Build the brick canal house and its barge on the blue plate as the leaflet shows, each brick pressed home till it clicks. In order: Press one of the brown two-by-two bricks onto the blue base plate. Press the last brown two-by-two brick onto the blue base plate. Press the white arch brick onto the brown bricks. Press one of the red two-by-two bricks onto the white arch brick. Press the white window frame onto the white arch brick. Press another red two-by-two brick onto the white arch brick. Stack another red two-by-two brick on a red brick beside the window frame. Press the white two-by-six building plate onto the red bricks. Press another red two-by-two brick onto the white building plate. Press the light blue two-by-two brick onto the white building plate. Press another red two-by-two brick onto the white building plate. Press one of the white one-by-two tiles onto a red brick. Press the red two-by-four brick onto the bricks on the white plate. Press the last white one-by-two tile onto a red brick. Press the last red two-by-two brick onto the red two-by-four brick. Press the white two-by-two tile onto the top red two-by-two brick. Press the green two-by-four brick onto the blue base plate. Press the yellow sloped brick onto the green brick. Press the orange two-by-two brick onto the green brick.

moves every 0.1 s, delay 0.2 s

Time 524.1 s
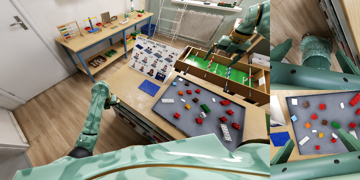C554 R615582357500600500586501449110e623538285 L459641314500600500599500516110e446610247 E491554

hold
hold
hold
hold
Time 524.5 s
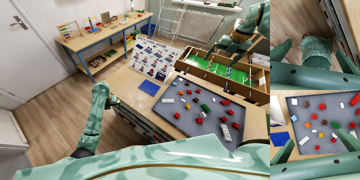C554 R615582357500600500586501449110e623538285 L459642314500600500599500516110e448610246 E491554

L500502500e502502500
R499499499 L500504500e502505500
L500506499e501507500
Re500505501 L499508500e500509500
Re500506502 L499510500e499511500
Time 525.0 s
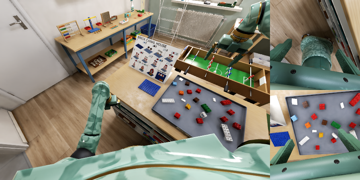C554 R615580357500600500586500449110e623538285 L459642314500600500599500516110e448610246 E491554

Re500507502 L500512500e497514501
Re500509502 L500514500e497515501
Re500510503 L500516499e499517501
Re500510503 L500517499e501518500
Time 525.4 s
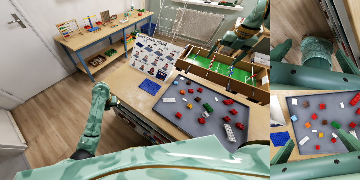C554 R615575355500600500586500449110e624536284 L459642312500600500599500516110e447611245 E491554

Re500511503 L500518499e502520501
Re500512504 L500519500e502521501
R499499499e500513504 L500521500e502522501
Re499512504 L500522500e501522501
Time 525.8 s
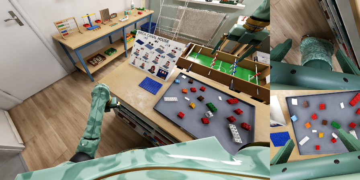C554 R616567353500600501586500449110e624533283 L460642310500600500599500516110e448611242 E491554

Re499512504 L500522499e497523501
Re499512505 L500522499e495523502
Re499512505 L499523500e496523502
Re499511505 L500523500e497523501
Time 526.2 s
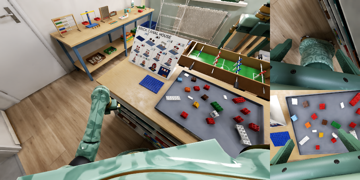C554 R616559350500600501586500449110e625529281 L460642307500600500599500516110e448610239 E491554

R499501499e499511505 L500523500e497523501
R499501499500500501500e499510505 L500523500e496523502
Re498510505 L500522500e496523502
Re498509505 L500521499e499523501
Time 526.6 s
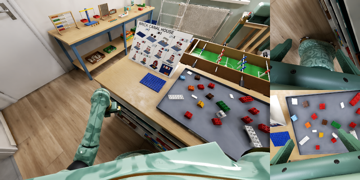C554 R617549346500600501586500449110e625524279 L461643302500600500599500516110e447612235 E491554

Re497508505 L500520499e502523501
R499500500e497506504 L500519499e505523501
Re497504503 L500518500e508522501
Re497503502 L500517500e509522501
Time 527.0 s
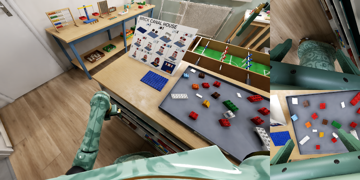C554 R617539341500600501586501449110e625519277 L462642298500600500599500516110e448613231 E491554

R500500499e497502501 L500515500e504519502
R500501500e497502501 L500513500e500515501
Re497501501 L500510500e499512501
Re498501501 L500509499e500510501
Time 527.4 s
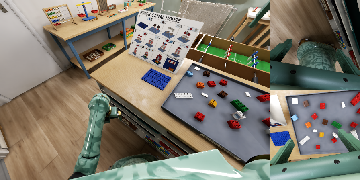C554 R618531337500600500586500449110e624511273 L462641294500600500599500516110e451613227 E491554

L499508499e500508500
L500506500e500506500
L500503500e500504500
hold
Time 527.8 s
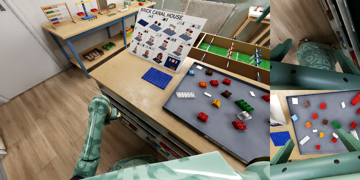C554 R618528336500600500586500449110e624508272 L462640292500600500599500516110e451613226 E491554

hold
hold
E490498
E466495
E433489
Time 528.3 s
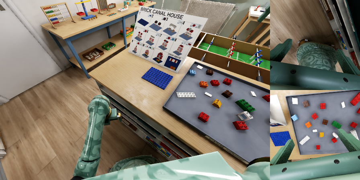C554 R618527336500600500586500449110e623508272 L462640292500600500599500516110e451613225 E491554

E400484
E377481
E369480
R500500499 E378481
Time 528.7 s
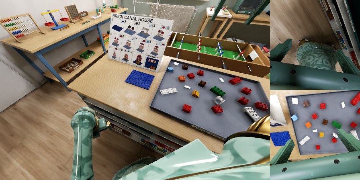C550 R574529370500600500598500482110e601509312 L443641275500600500587500549110e456614208 E470550

E402484
E438490
hold
hold
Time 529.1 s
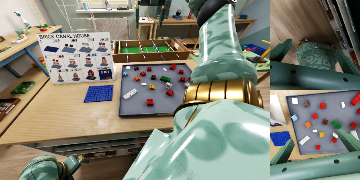C546 R506530387500600500596500527110e555511347 L430643245500600500557500582110e470615191 E444546

hold
hold
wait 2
R496513504500499500460
R491528509500499500460e498514505
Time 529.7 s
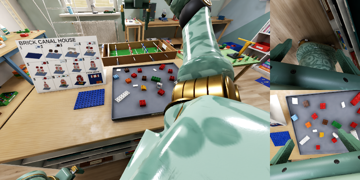C546 R499530388500600500595500531110e551511350 L429643242500600500553500585110e472615190 E442546

R488544513500498500460e499517506
R485552514500497500476
R485556514500497500500
R485558515500497500500
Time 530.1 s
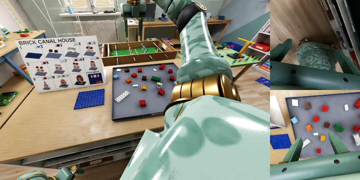C546 R495544392500600500594500534051e549518352 L429643242500600500553500585110e472615189 E442546

R485558515
R485558515501497501500
R486558515501497501500
R487557514501497501500
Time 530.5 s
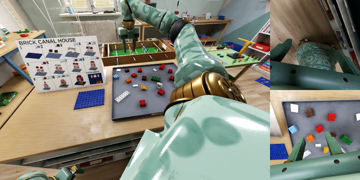C546 R488569398501600499593500537050e544528355 L429643242500600500553500585110e472615189 E442546

R489549511501498500500
R492537508
R496520504501499501500
R499507501
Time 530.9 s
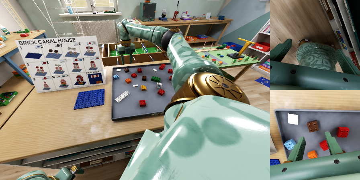C546 R483591403501600499591500541050e538535356 L429643242500600500553500585110e472615189 E442546

R500500500
hold
hold
hold
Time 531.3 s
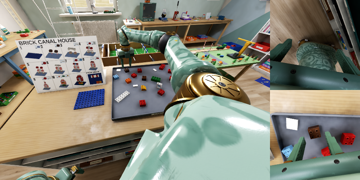C546 R482595404500600500591500542050e538536356 L429643242500600500553500585110e472615189 E442546

R500508499500499500500
R499517498500498500500
R499521499
R499518499
R500512499
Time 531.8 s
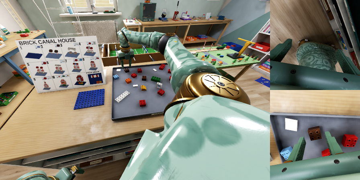C546 R482600403500600499590500543050e537539356 L429643242500600500553500585110e472615189 E442546

R500505500501500500470
R501501500
hold
hold
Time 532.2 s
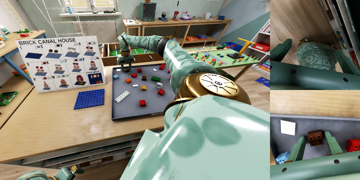C546 R481604403500600500590500543030e537540356 L429643242500600500553500585110e472615189 E442546

hold
hold
R497490492500498500500
R492480483500495500500
R485478468500487500500
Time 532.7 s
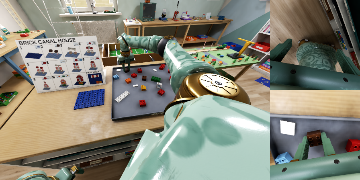C546 R481603402500600500590500544030e538539356 L429643242500600500553500585110e472615189 E442546

R479482457499479500500
R475486450499473500500
R474489448499471500500
R473492448499470500500
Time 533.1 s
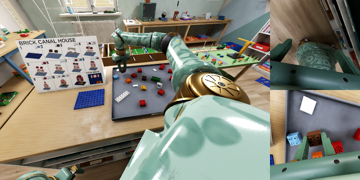C546 R474596389500600500578500563030e540537356 L429643242500600500553500585110e471615190 E442546

R472494449499470499500
R471495449500470500500
R470496449500471500500
R469498450499471500500
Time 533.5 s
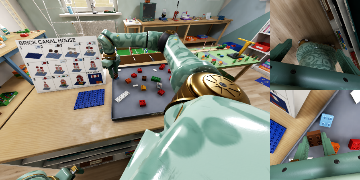C546 R461593364500600500539500592030e534535356 L429643242500600500553500585110e472615189 E442546

R467501451499471500500
R464506456500472500500e460496493
R462510465500474501500
R470514486500482501500
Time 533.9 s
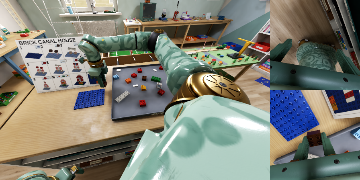C546 R447593344501600500498500600030e519533354 L429643242500600500553500585110e471615189 E442546

R481517505499491501500
R492511510500497501500
R498504505
hold
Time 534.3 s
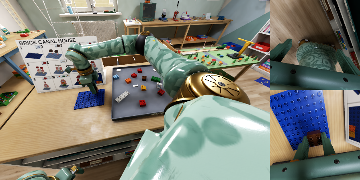C546 R438599342500600499480501598030e510536352 L429643242500600500553500585110e471615189 E442546

hold
hold
hold
R500505499499500500500
R500511499499499500500
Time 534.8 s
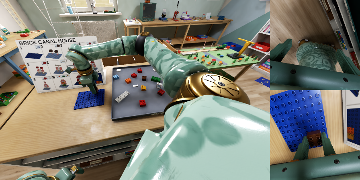C546 R438600342500600500480500598030e510536352 L429643242500600500553500585110e471615189 E442546

R500512500
R500508500
hold
hold
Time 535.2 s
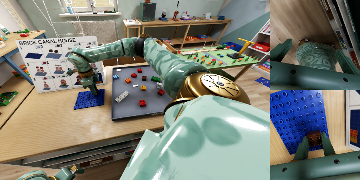C546 R438603342500600499479501598030e510538352 L429643242500600500553500585110e471615189 E442546

hold
R501502500
R502500500
R503500500
R503501500500500500500
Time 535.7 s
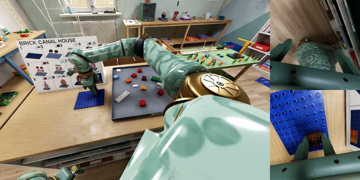C546 R438603342500600499479500598030e510538352 L429643242500600500553500585110e471616189 E442546

hold
R500502500
R500504500
R500507499
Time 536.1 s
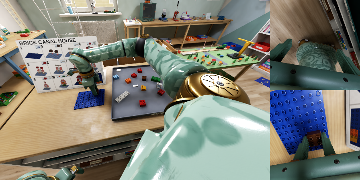C546 R439603342500600500479500598030e511538352 L429643242500600500553500585110e471616189 E442546

R500509499
R500511500
hold
hold
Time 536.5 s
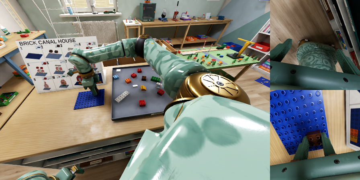C546 R438603342500600500479500598030e510538352 L429643242500600501553500585110e470616189 E442546

R501509500
R501506500
hold
hold
R500502499
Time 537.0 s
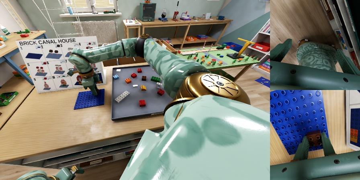C546 R439603342500600500479500598030e510538352 L429643242500600500553500585110e471616189 E442546

R499499499
L500499500
hold
R502500500
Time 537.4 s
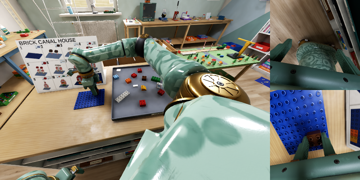C546 R438603342500600499479501598030e510537352 L429643242500600500553500585110e471615189 E442546

R502501501
R501501500
R500502499
R500505499
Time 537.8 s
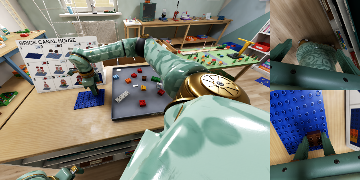C546 R439603342500600500479500598030e511538352 L429643242500600500553500585110e471615190 E442546

R500507499
R500510500
R500512500
hold
hold
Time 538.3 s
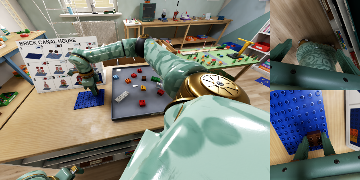C546 R438604343500600500479500598030e510538353 L429643242500600501553500585110e471616190 E442546

R501509500
R501506500
hold
R500506499
hold
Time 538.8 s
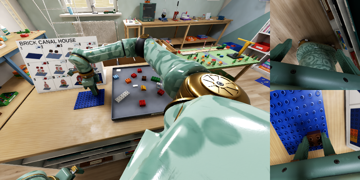C546 R439603342500600500479500598030e510538352 L429643242500600500553500585110e471616190 E442546

hold
R500502499
R499499499
hold
hold
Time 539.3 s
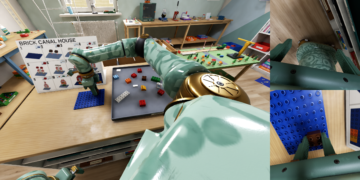C546 R439603342500600500479500598030e510537352 L429643242500600500553500585110e471615189 E442546

R502501500
R503501500
R502501501
R500502501
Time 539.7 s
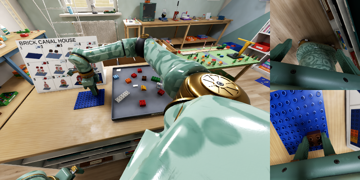C546 R439603342500600500479500598030e511538352 L429643242500600500553500585110e471615190 E442546

R499505500
R499508499
R500510499
R500512499
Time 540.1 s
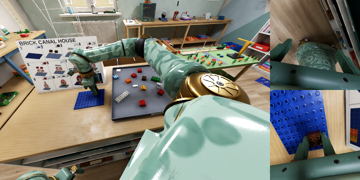C546 R438603343500600500479500598030e510538352 L429643242500600501553500585110e471616190 E442546

R500513499
hold
R500509499
R500507499
R500506499
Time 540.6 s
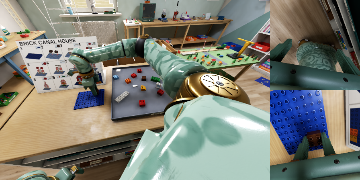C546 R438603343499600500479500598030e510538353 L429643242500600500553500585110e471616190 E442546

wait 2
R499502499
R498499499
hold
R500500499
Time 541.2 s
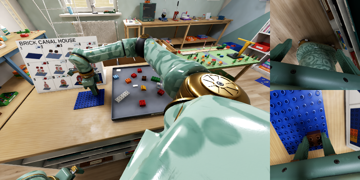C546 R439603342500600500479500598030e510538352 L429643242500600500553500585110e471615190 E442546

R502500500
R503501501
R502501500
R500502498
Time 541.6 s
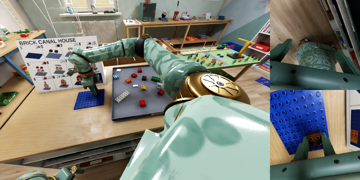C546 R439603342500600500479500598030e511538352 L429643242500600500553500585110e471615190 E442546

R500505498
R500508499
R500511500
R500513500
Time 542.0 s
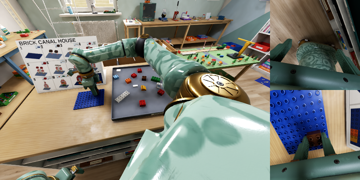C546 R438603342499600500479500598030e510538352 L429643242500600501553500585110e471616190 E442546

hold
hold
R500510500
R500507500
R500506500
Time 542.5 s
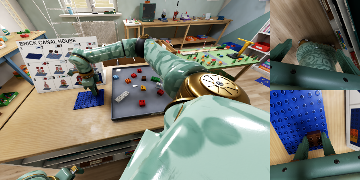C546 R438603343499600500479500598030e510538353 L429643242500600501553500585110e471616190 E442546

hold
hold
R499502499
R498499499
R497499499
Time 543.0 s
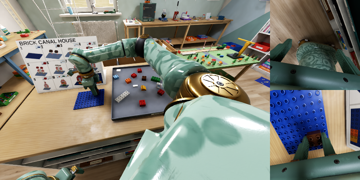C546 R438603342500600500479500598030e510538352 L429643242500600501553500585110e471616190 E442546

R499500499
R502501499
R504501500
R502501501
